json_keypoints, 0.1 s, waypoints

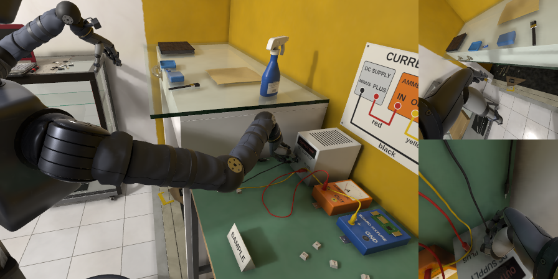R 669 -559 47, 13 -87 -48, 53 47 -70, 11, tips 18 29 106, 18 65 108, 7 43 74, -10 40 67, -22 39 59. L 538 206 339, 0 0 -100, -100 0 0, 96, tips 15 12 123, 21 -106 124, 4 -106 125, -13 -107 122, -28 -104 102. Camera -150 -615 599, 76 39 -52, 47 -88 2
{"right": {"points": [653.3, -454.6, 105.0, 660.8, -565.8, 57.9, 677.0, -551.4, 36.3], "thumb": [17.7, 28.6, 106.3], "index": [17.5, 64.8, 108.0], "middle": [6.6, 43.5, 73.8], "ring": [-9.8, 39.9, 66.6], "little": [-21.6, 39.2, 59.3]}, "left": {"points": [537.7, 206.3, 458.5, 479.7, 206.3, 338.6, 595.7, 206.3, 338.5], "thumb": [15.1, 12.0, 123.1], "index": [21.1, -105.7, 124.2], "middle": [4.0, -106.2, 125.3], "ring": [-12.5, -106.9, 121.5], "little": [-28.1, -104.4, 102.2]}}

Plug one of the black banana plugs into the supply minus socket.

{"right": {"points": [652.7, -455.4, 105.1, 662.2, -565.2, 56.0, 675.5, -553.1, 38.0], "thumb": [17.7, 33.6, 106.3], "index": [18.5, 59.8, 108.0], "middle": [6.6, 43.5, 74.0], "ring": [-9.8, 39.9, 66.4], "little": [-21.1, 39.1, 58.9]}, "left": {"points": [537.5, 206.5, 458.5, 479.5, 206.4, 338.5, 595.5, 206.5, 338.5]}}
